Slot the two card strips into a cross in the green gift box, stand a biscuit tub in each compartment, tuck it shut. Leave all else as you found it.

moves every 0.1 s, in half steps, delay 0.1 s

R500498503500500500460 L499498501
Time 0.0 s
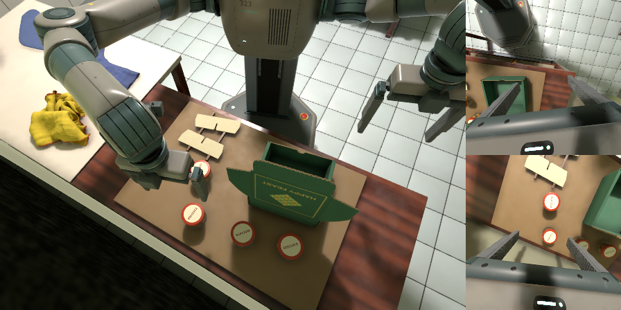C562 R455651307500600500598500478128e404594375 L578637333500600500598500478128e650583375

R494492508500504500460
R485482519499510499460 L497498503500500500460
R470462538500520497466 L486500505500496500460
R456442558502530496500 L467502508500490500460
R449426575502540496500 L434510511501478501500
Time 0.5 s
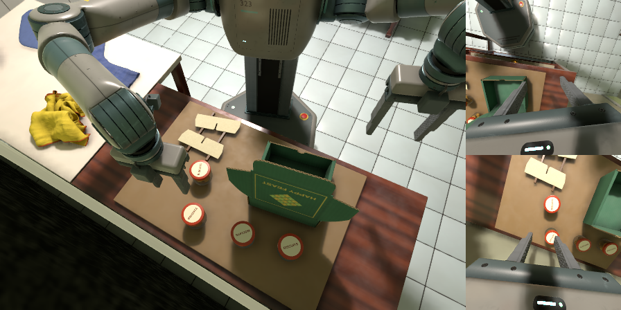C562 R452647311501600500596499471058e402593377 L577637333500600500598500480082e650583374

R447420585502544496500 L400516514501466501500
R451416589499546496500 L376524517500458500500e412450447
R457416595499546496500 L364526520500454500500e394442445
R463416600500546497500 L363528521499454499500
R470418605500544497500e456456577 L363528524500452500500
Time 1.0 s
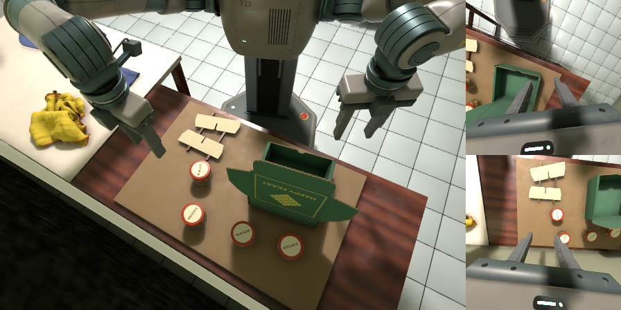C562 R441628331504600498579496439058e386583395 L551642336500600501599500510058e631572364

R479422608501544499500e462456577 L363530524499452499500
R486426610501546499500e466456579 L364530525499452501500
R492434614501546499500 L365532527499454501500
R501442618500546500500 L367536528499454501500
R512454618501544501500 L368540530499454501500e360476473
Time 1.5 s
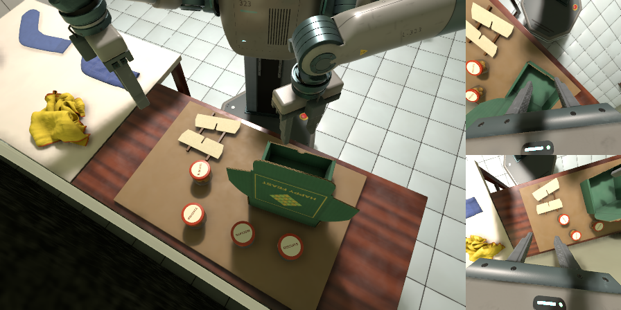C562 R438613355504600496554495416058e378574413 L522650341501600500590499544058e603563355

R519464617503546503500 L367542531500456503500e358480480
R526480613503546503500 L369544531500456503500e359488487
R535496608503546503500 L372548531500458503500e360498491
R543516599503544503500e502470541 L374552530500458503500e360506494
R549534588504544502500e508472530 L374554530498460504500
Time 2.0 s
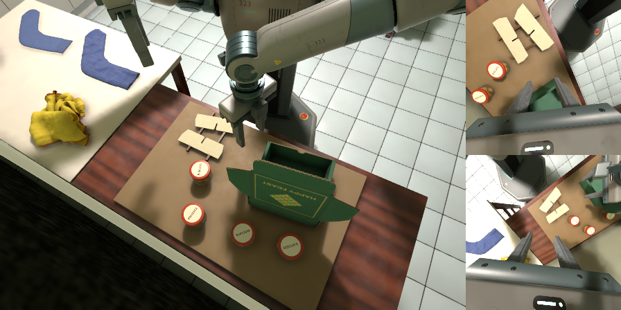C562 R443610378500600496523496403058e376567426 L493660348501600501571499571058e571560353

R554550575504546502500e512474516 L378556529497462503500
R559564563506546500500e515478502 L380558527499464501500
R561576547504546499500e519482488 L395552524499470501500
R562584536504544496500e524484479 L417542518499478501500
R555578523503538497500 L450526510499486501500
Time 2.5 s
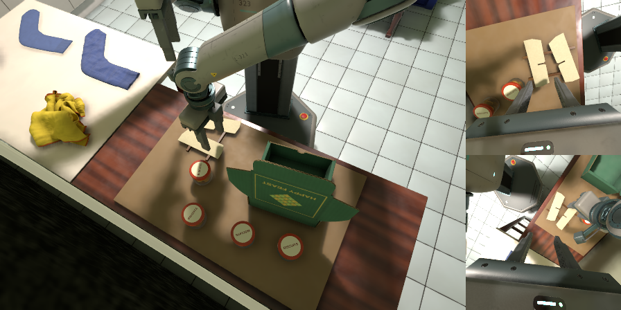C562 R454622390498600499492498400058e379562428 L470671353501600500552499585058e548563354

R545562514502530496500 L477512504
R531538507500518497500 L494502503
R517518504
hold
R501500501
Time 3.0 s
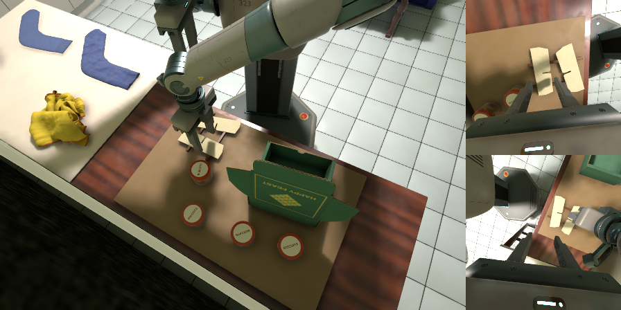C562 R461633393500600500475500403058e383560424 L466673354501600500548500588058e540566355

hold
hold
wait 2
R504496502 L505496503
hold
hold
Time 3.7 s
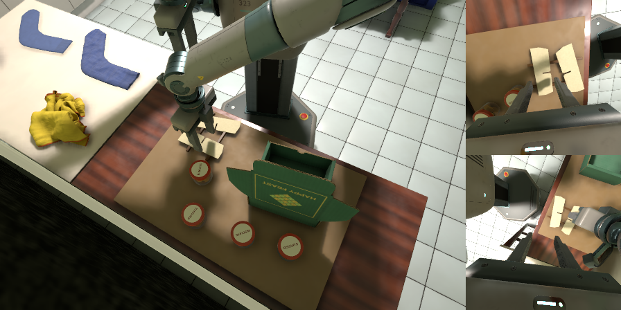C562 R461633393500600500475500403058e383560424 L466673354501600500548500587058e541565355

hold
hold
R503498503 L503504500
L503512500
L503528500
L504538502
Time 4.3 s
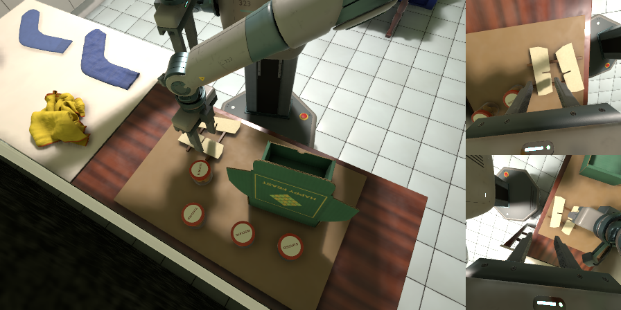C562 R461633393500600500475500403058e383560424 L466674354501600500548500588058e541566355

L503538503
L501530501
L501520501
L501512501
hold
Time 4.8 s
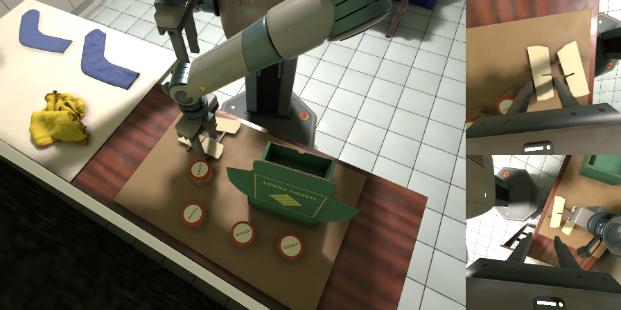C562 R461633393500600500475500403058e383560424 L466682354501600500548500587058e538569353

hold
hold
L501498501500500500484
hold
hold
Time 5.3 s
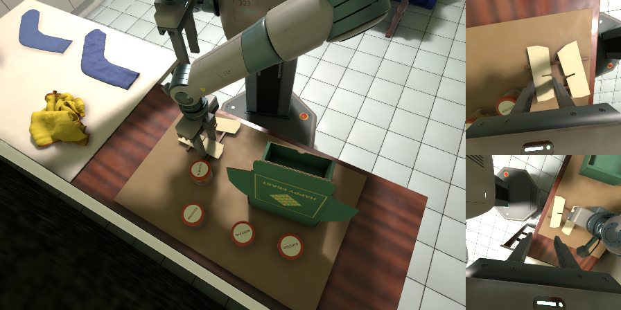C562 R461633393500600500475500403058e383560424 L466682354501600500548500587047e538570353

hold
L503494500499500501494
L503486500
L503472500501500504500
L504456502502498509500
L510442496506496519500
L520434490507494532500
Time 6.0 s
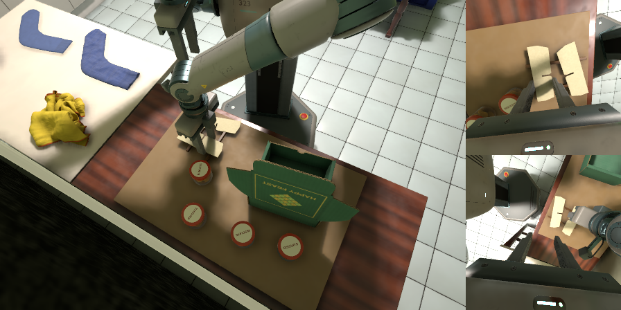C562 R461633393500600500475500403058e383560424 L466678354499600500548500588047e541568353

R506508497 L535428482509494540500e643484477
R508524490 L548426476510492544500
R513550478 L555422472512492546500
R516580467e513524443 L558422469512492546500
R519604456e520532426 L560422468512492546500
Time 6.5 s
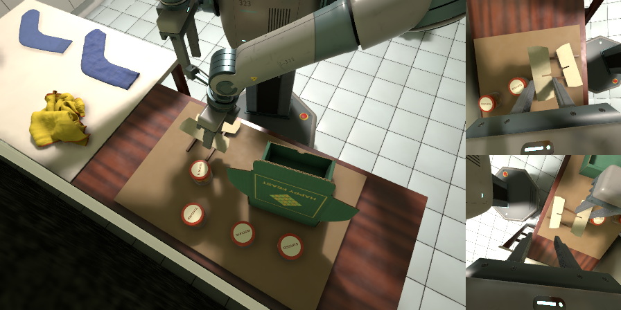C562 R462637391500600500475500403058e383561421 L473663350471596506543508590047e571565349

R521618452e524540416 L558422469512492546500
R523620450e528548411 L557420471512492546500
R523620450e529554412 L554420473510492544500
R521606457e527552422 L547428477509494540500
R516582467499502499500e522544440 L535444482507494532500
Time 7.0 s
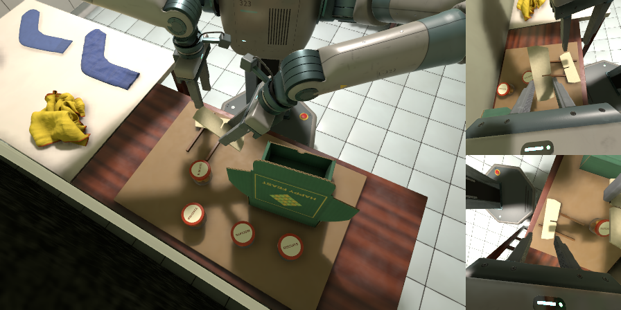C562 R466661380500600500475500403058e389569403 L485646343440579510533513593047e608575349

R508552479 L522464488505496520500
hold
R500508497 L501492501
hold
hold
